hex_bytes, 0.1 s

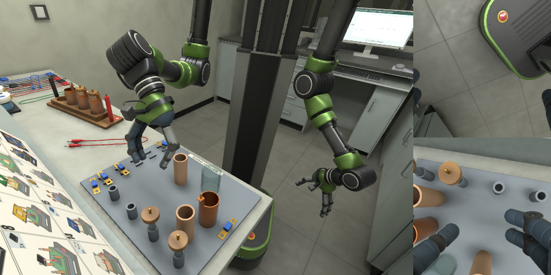R -111 321 377, -8 95 -32, -91 6 40, 49, tips 0 -34 145, 12 32 147, -12 32 146. L 467 663 577, -5 99 14, -41 -15 90, 126, tips 0 75 145, 12 -74 147, -12 -74 147. Base. Camera 1337, 3 56 83, 100 -6 0

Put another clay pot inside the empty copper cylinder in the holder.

84A6DA82D7C07598D89BE800800800800800800800800800800800800800800800000800800800800800800800800800800800800
